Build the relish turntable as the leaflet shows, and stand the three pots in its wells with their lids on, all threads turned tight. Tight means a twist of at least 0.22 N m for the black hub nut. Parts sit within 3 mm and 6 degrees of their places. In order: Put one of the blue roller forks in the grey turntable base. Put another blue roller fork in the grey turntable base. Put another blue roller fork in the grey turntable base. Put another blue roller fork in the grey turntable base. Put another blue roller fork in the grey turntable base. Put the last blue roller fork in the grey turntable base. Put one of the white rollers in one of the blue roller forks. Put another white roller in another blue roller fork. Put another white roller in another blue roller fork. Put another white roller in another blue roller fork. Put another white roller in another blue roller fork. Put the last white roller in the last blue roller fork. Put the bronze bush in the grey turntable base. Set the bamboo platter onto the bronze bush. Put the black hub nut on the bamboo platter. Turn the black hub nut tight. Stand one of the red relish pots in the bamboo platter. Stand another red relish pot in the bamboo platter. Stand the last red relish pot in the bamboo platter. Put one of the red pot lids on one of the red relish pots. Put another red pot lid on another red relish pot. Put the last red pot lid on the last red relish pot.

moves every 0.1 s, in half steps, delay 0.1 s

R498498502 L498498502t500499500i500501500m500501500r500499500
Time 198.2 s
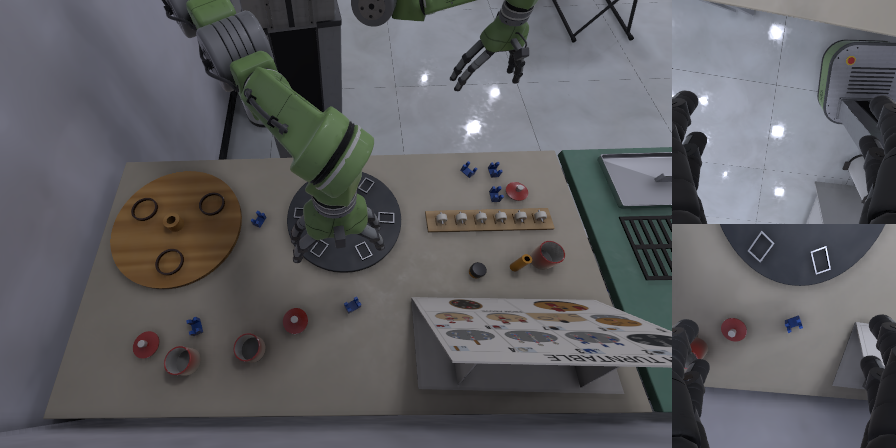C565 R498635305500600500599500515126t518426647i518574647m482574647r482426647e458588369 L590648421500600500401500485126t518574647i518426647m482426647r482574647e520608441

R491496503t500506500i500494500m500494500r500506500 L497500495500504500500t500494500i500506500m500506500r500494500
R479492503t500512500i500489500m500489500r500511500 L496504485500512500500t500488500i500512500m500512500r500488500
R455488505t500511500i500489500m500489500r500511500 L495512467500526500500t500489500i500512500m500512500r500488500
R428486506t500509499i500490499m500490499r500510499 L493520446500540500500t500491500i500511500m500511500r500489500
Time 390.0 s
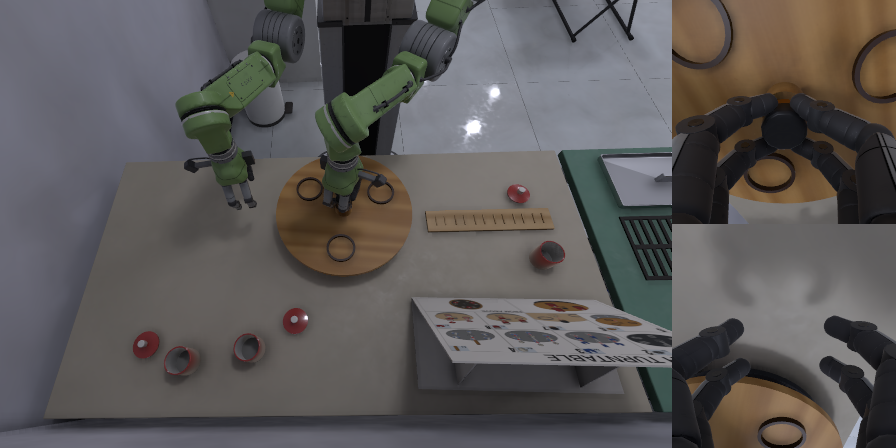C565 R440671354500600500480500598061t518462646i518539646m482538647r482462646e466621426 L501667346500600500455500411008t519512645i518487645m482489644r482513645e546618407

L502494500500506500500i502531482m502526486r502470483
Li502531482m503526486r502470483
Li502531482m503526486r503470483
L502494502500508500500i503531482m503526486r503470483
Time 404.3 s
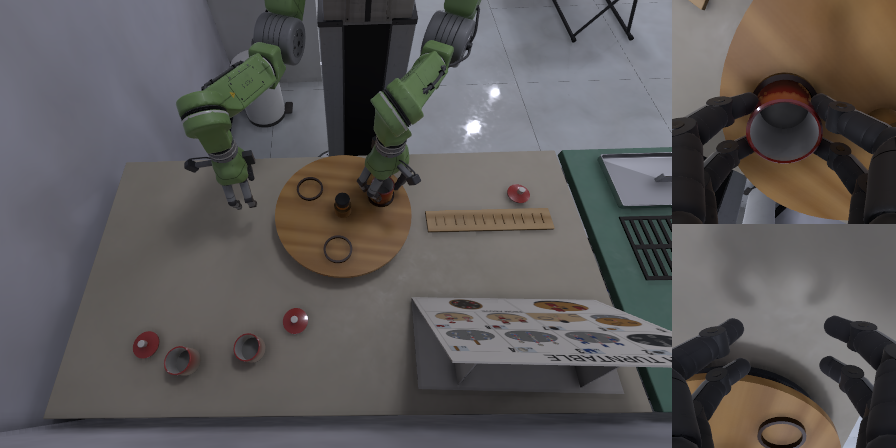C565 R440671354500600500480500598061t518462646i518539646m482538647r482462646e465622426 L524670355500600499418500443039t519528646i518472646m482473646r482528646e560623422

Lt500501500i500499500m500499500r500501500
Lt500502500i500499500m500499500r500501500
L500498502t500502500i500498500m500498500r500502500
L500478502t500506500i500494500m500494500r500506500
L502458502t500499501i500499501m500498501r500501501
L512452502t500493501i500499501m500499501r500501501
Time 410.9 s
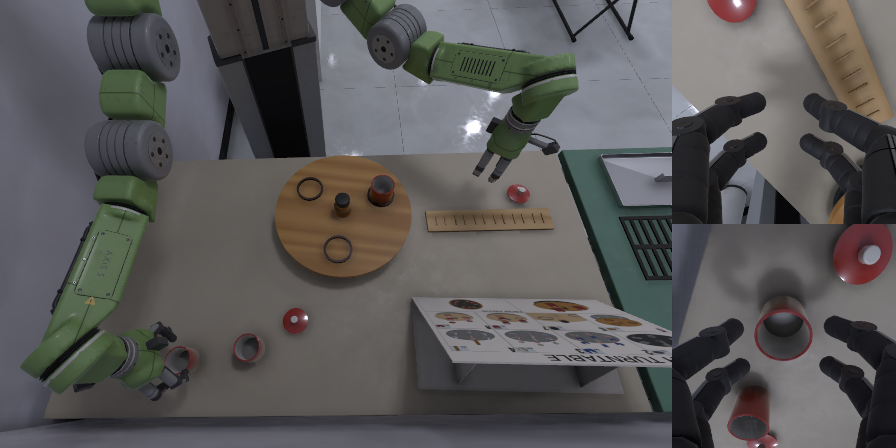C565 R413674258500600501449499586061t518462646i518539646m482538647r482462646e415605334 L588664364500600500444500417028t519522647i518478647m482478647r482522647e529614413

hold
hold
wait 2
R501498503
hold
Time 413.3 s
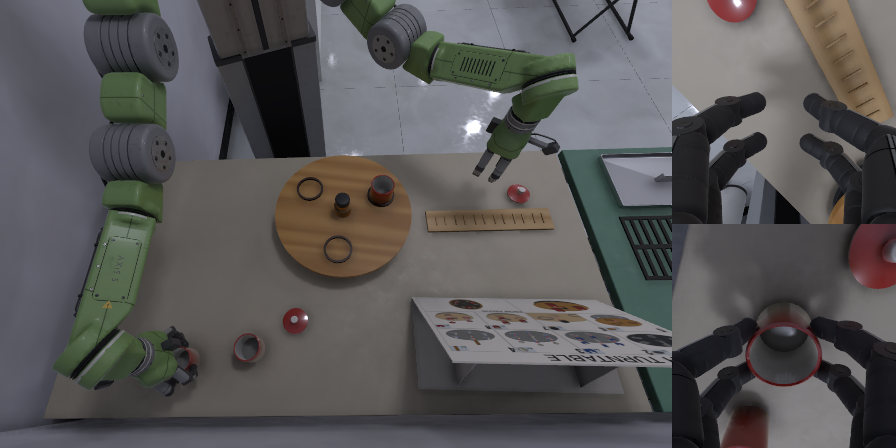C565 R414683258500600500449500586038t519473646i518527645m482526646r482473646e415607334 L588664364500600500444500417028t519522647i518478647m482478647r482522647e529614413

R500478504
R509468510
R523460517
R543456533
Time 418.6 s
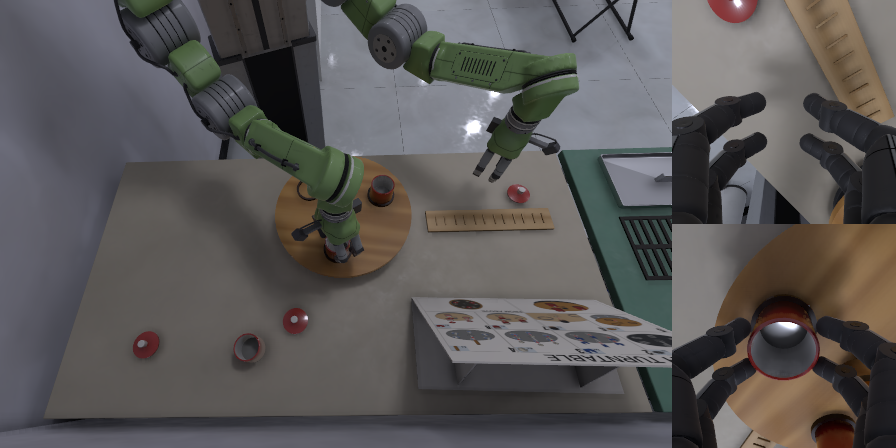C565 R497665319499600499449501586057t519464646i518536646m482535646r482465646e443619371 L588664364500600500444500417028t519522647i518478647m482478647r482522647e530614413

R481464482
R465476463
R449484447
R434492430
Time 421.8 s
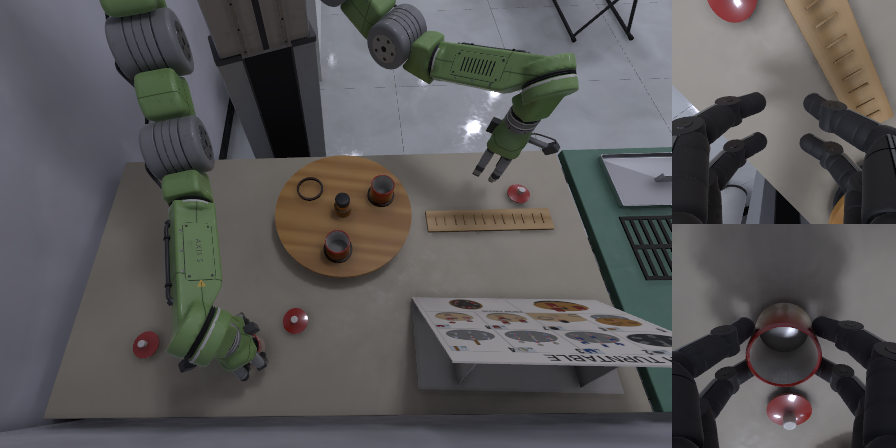C565 R449684265500600500449500586042t519470646i518529646m482529646r482471646e430610339 L588664364500600500444500417028t519522647i518478647m482478647r482522647e529614413

Rt500520494i500473491m500473491r500527491
hold
Rm500476492
hold
R499496504
hold
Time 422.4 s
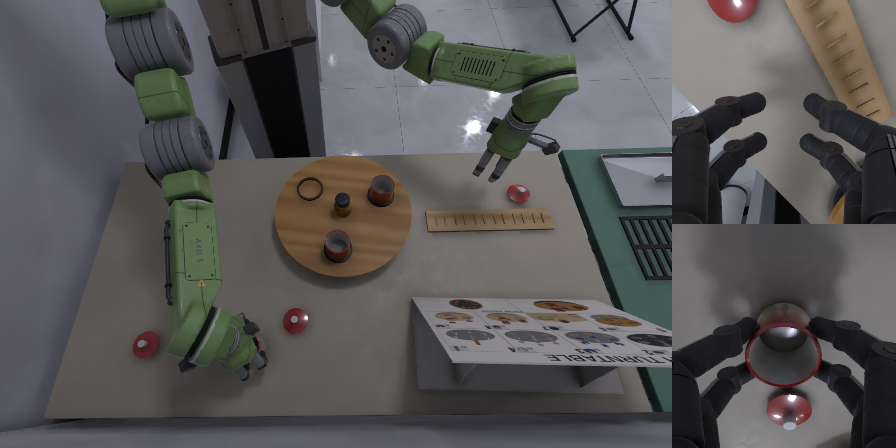C565 R449683265500600500449500586037t519473646i518526646m482526646r482473646e430610339 L588664364500600500444500417028t519522647i518478647m482478647r482522647e529614413

hold
hold
R499490502
R500482504
R502474511
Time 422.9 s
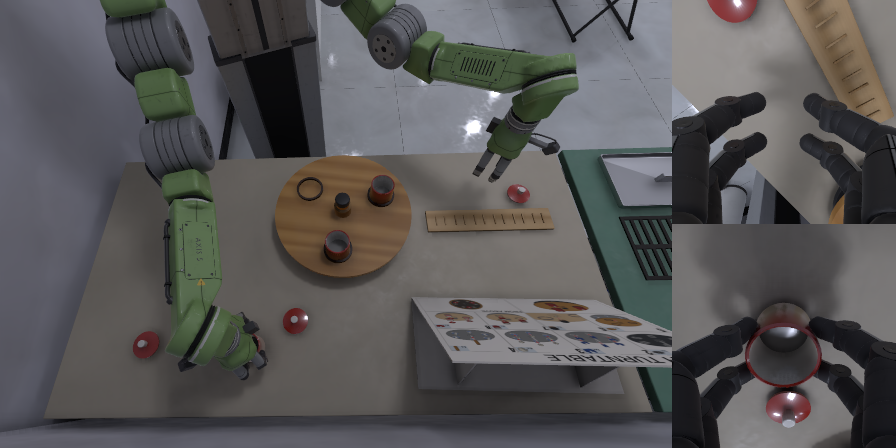C565 R449682265500600500449500586037t519473646i518526646m482526646r482473646e430610340 L588664364500600500444500417028t519522647i518478647m482478647r482522647e529614413

R507470526
R515466551
R521462574
R527462598
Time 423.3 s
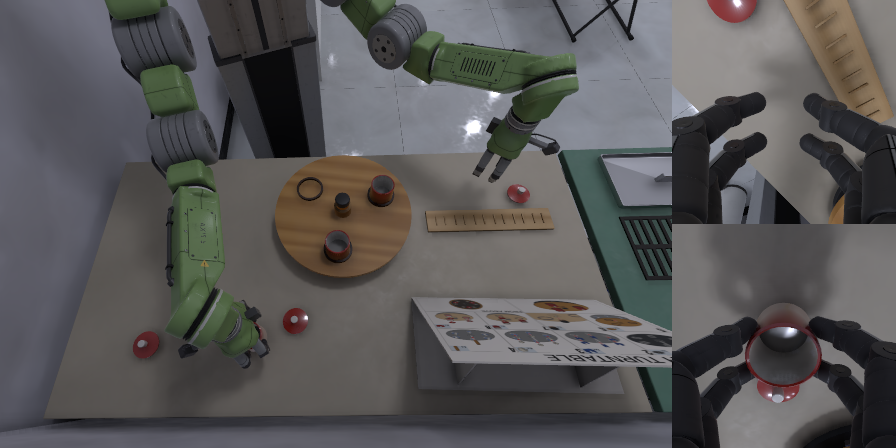C565 R452675274500600499449501586037t519473646i518526646m482526646r482473646e430615349 L588664364500600500444500417028t519522647i518478647m482478647r482522647e529614413

R534462613
R536466620
R537468618
R537472618
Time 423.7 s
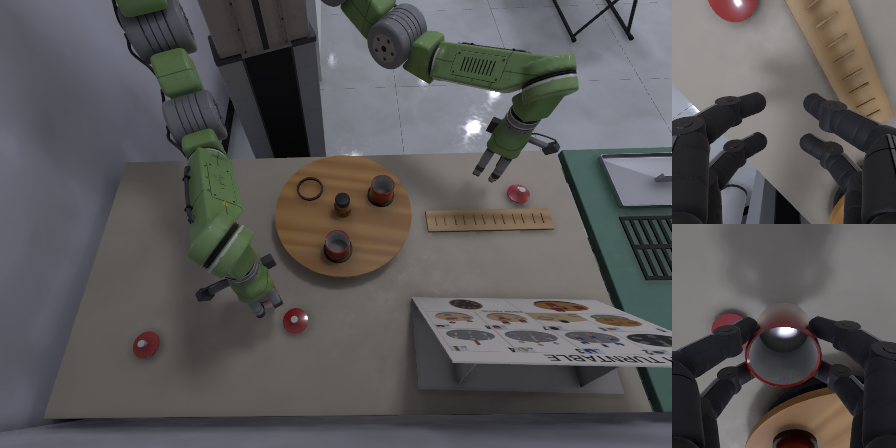C565 R459668298500600499449501586037t519473646i518526646m482526645r482473646e429620368 L588664364500600500444500417028t519522647i518478647m482478647r482522647e530614413

R537476618
R536482620
R534488620
R534494620
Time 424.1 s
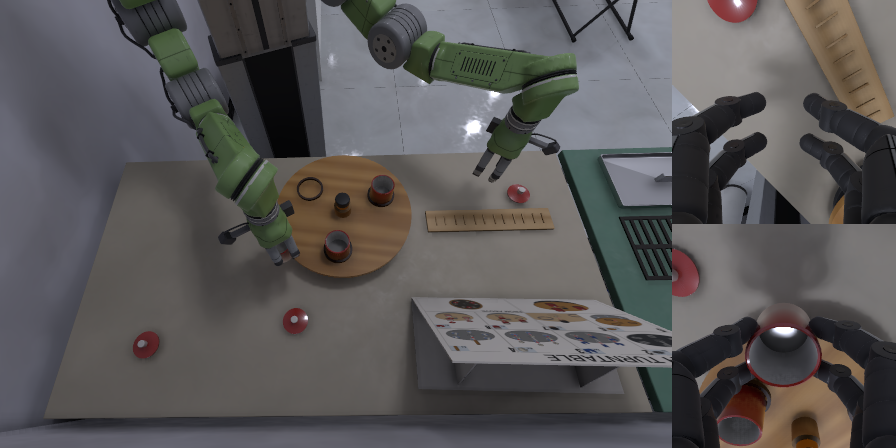C565 R467664322500600499449501586037t519473646i518526646m482526645r482473646e425622384 L588664364500600500444500417028t519522647i518478647m482478647r482522647e530614413

R536496620
R536500620
R535502618
R531504606
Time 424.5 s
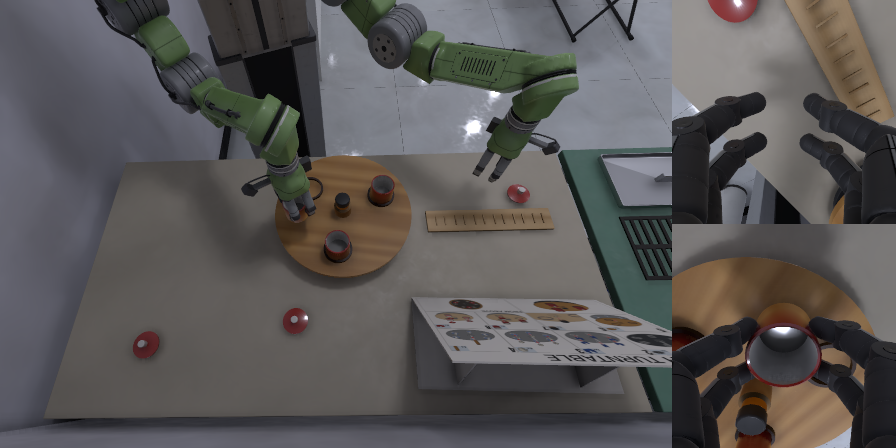C565 R475663346500600499449501586037t519473646i518526646m482526645r482473646e419624394 L588664364500600500444500417028t519522647i518478647m482478647r482522647e530614413

R526504589
R517504562e486498510
R510502540e490492505 Le500500500
hold
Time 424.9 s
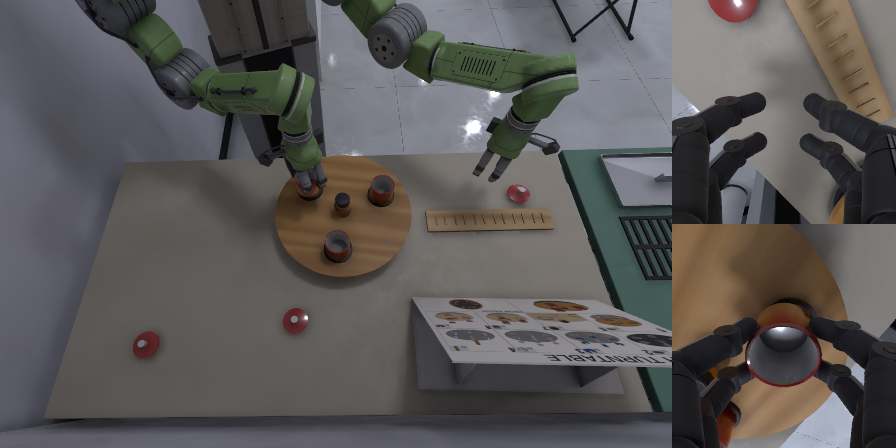C565 R479664360500600499449501586037t519473646i518526646m482526645r482473646e415623397 L588664364500600500444500417028t519522647i518478647m482478647r482522647e530614413

R500502506
hold
hold
hold
hold
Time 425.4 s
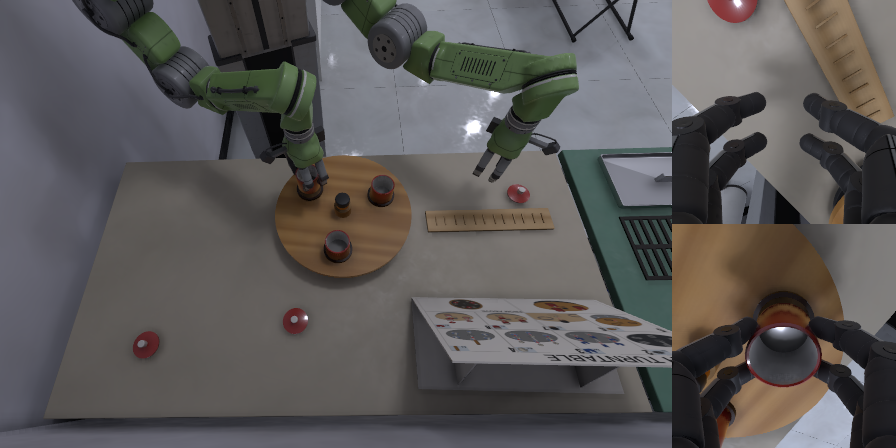C565 R479664360500600500449500586037t519473646i518526646m482526645r482473646e415623397 L588664364500600500444500417028t519522647i518478647m482478647r482522647e530614413

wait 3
R497514501
R497524501499500502500
R497522501
R499512502
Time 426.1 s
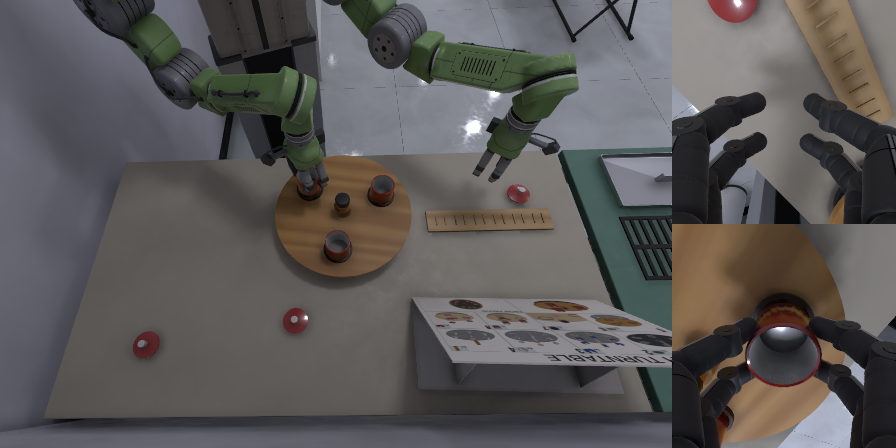C565 R479668360499600500449500586037t519473646i518526646m482526645r482473646e415625397 L588664364500600500444500417028t519522647i518478647m482478647r482522647e530614413

R499508502
R497508501t499517495i501475491m501476492r501525492
R497506501i501475491m501476492r501525492
Ri501475491m501476492r501525492
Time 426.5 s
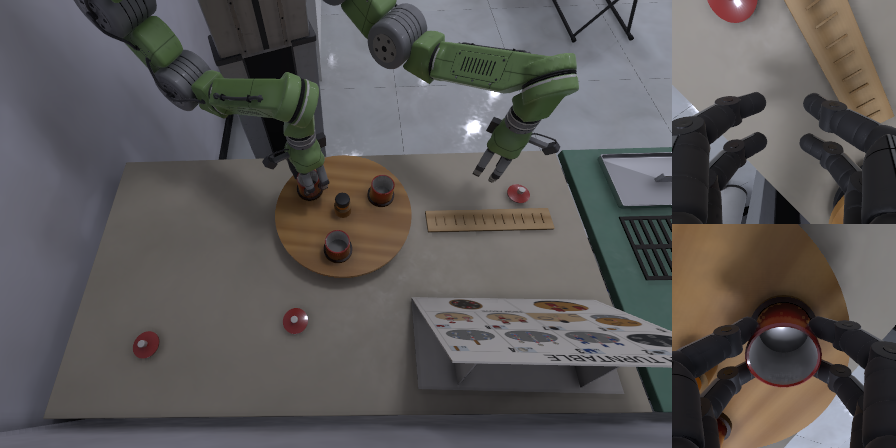C565 R479670360499600500449500586037t519473646i518526646m482526646r482473646e415626397 L588664364500600500444500417028t519522647i518478647m482478647r482522647e530614413

Ri501475491m501476492r501524492
Ri501475491m501476492r501524491
Rt499513496i501481494m501482494r501519494
Rt500504499i500493499m500494499r500507499
R497498501t500499500i500501500m500501500r500499500
Rt500499500i500501500m500501500r500499500
Rt500498500i500501500m500501500r500499500
Rt500498500i500502500m500502500r500498500
R497496501t500494500i500505500m500505500r500494500
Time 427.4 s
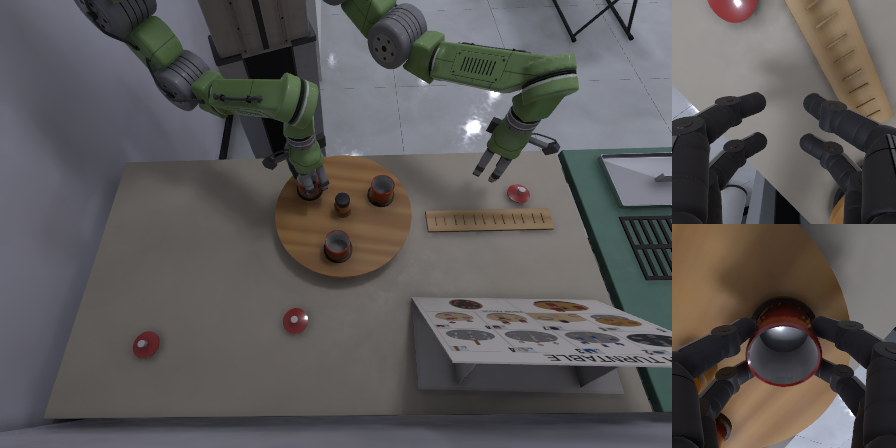C565 R479670360499600500449500586042t519471646i518529646m482529646r482471646e415626397 L588664364500600500444500417028t519522647i518478647m482478647r482522647e530614413

R499478502t499492500i500509500m500509500r500491500
R497458501t499502501i500498501m500499501r500501501
R492454493t499511501i500490501m500490501r500511501
R482462478i500488500r500511500
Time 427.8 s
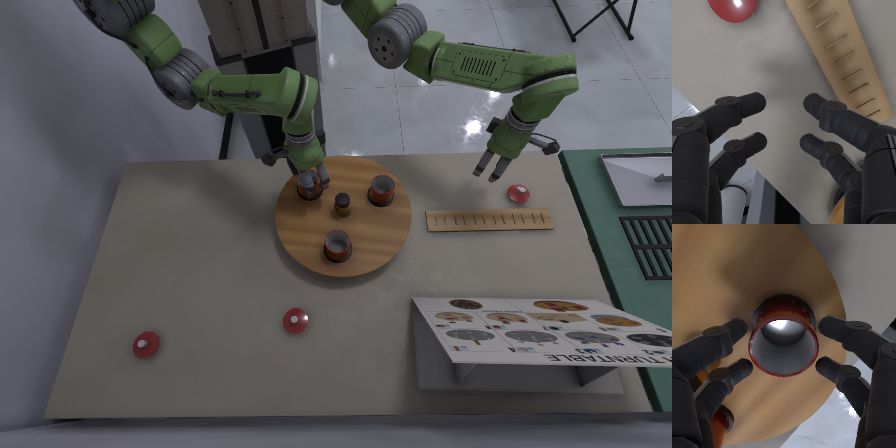C565 R479664360499600500449500586050t518467647i518533647m482533646r482466646e415623397 L588664364500600500444500417028t519522647i518478647m482478647r482522647e530614413

R469474458t500504499i500494499m500495499r500505499
R454482440t500511496i500483495m500484495r500516495
R437488423t500502500i500498500m500498500r500502500
R424494412t500508499i500491498m500490498r500509498
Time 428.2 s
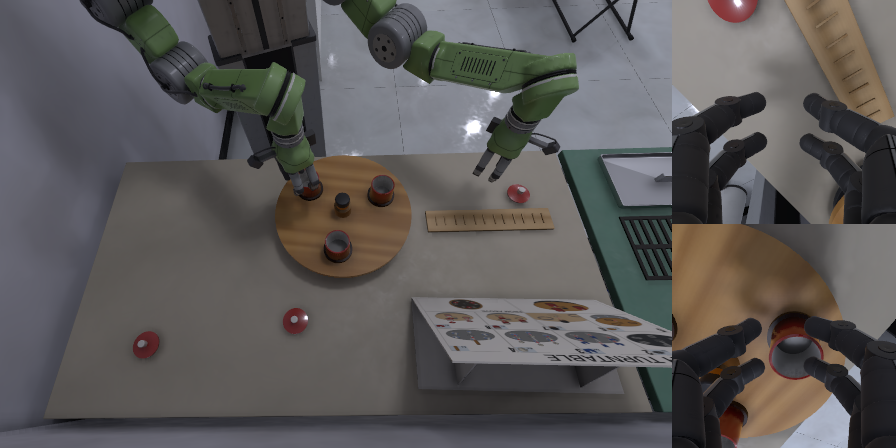C565 R472659350499600500449500586021t518480645i518518645m482519645r482481644e416619397 L588664364500600500444500417028t519522647i518478647m482478647r482522647e530614413

R417500407t500497502i500505502m500505502r500496502
R415504408
R414506410
R412510411i500503501
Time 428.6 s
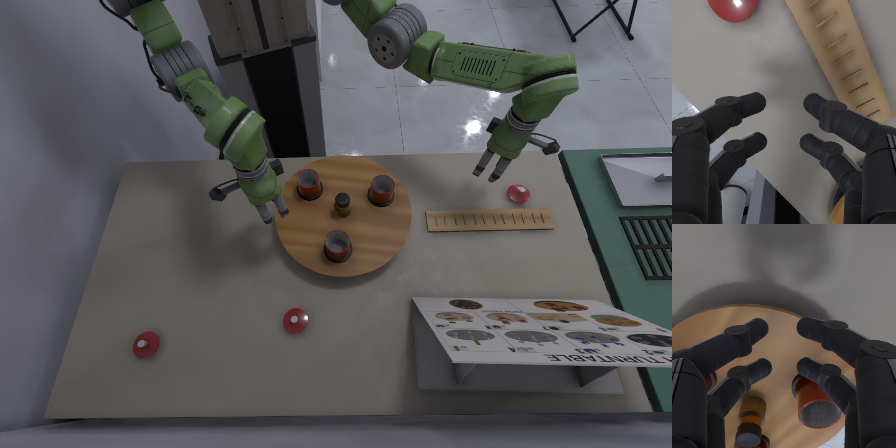C565 R455659331500600501449499586025t518479647i518520646m482521646r482480646e418618394 L588664364500600500444500417028t519522647i518478647m482478647r482522647e530614413

R411514413
R409516412i500501500
R408516414
R408518414498500499500
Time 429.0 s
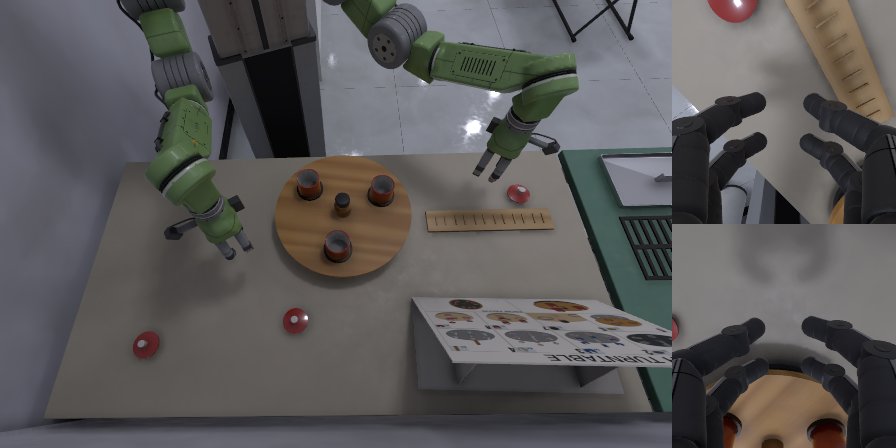C565 R437662313500600501449499586027t518478647i518522647m482522646r482479646e419618384 L588664364500600500444500417028t519522647i518478647m482478647r482522647e530614413

R408520416
R406520415
R408522416
R408524416
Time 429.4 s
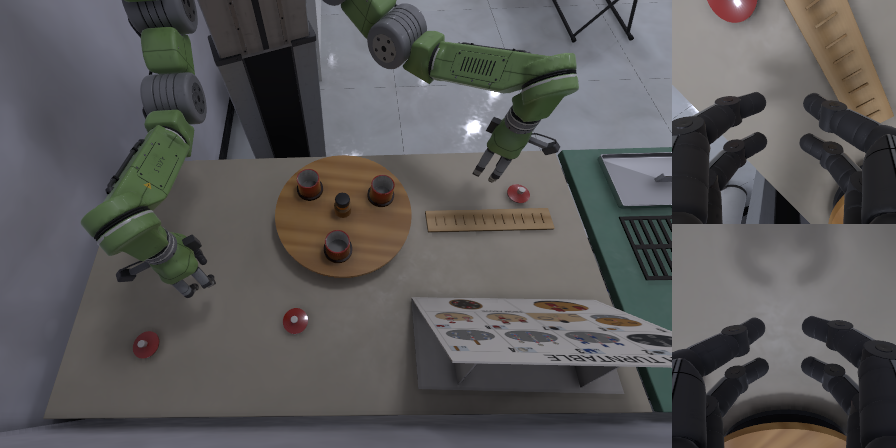C565 R418667296501600501449500586028t518478647i518522647m482522646r482479646e416617369 L588664364500600500444500417028t519522647i518478647m482478647r482522647e530614413

R408526414
R410526415
R422528424
R434528437
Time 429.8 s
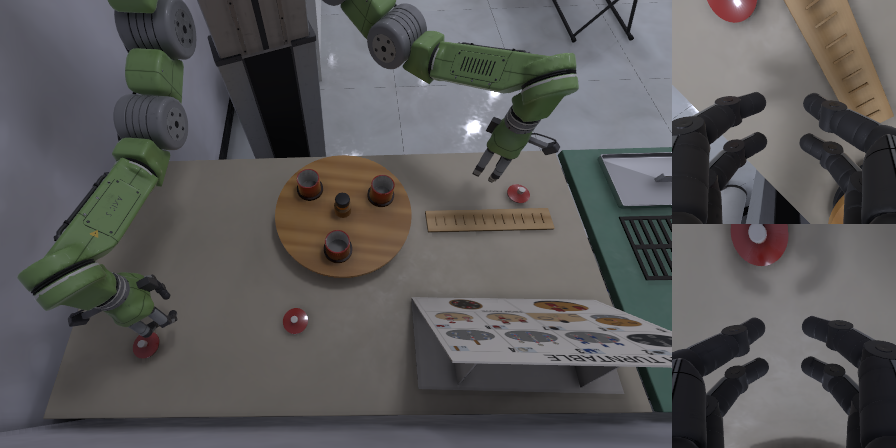C565 R399672278501600501448499586028t518478647i518522647m482522646r482479646e409613352 L588664364500600500444500417028t519522647i518478647m482478647r482522647e530614413

R455526455
R475520471
R490510488
R497502497
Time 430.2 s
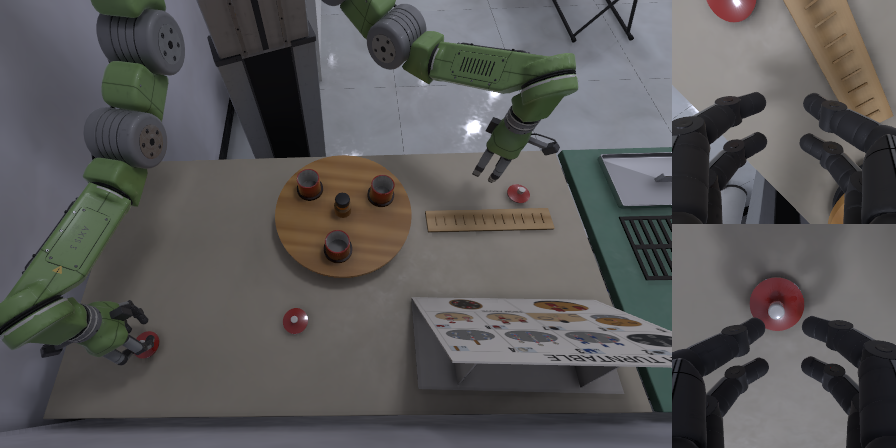C565 R391678270500600501449500586028t518478647i518522647m482522646r482479646e406610345 L588664364500600500444500417028t519522647i518478647m482478647r482522647e529614413

hold
hold
hold
hold
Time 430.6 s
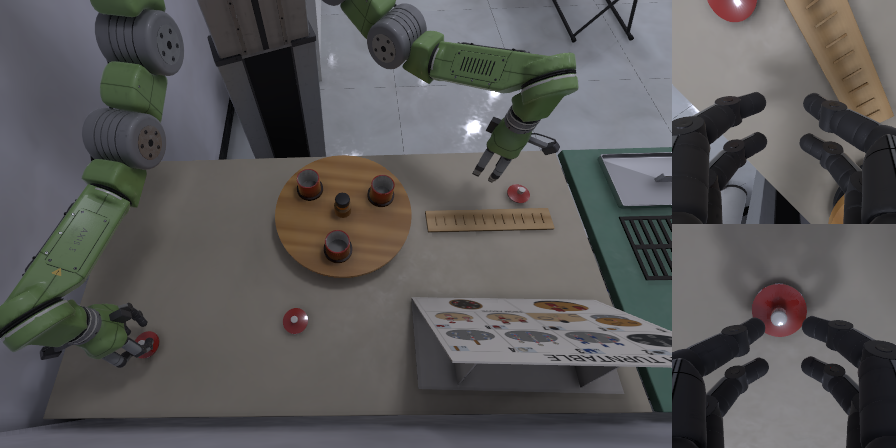C565 R391678269500600500449500586028t518478647i518522647m482522646r482479646e406611345 L588664364500600500444500417028t519522647i518478647m482478647r482522647e529614413

R502498501
hold
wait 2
R506514502
R510532502
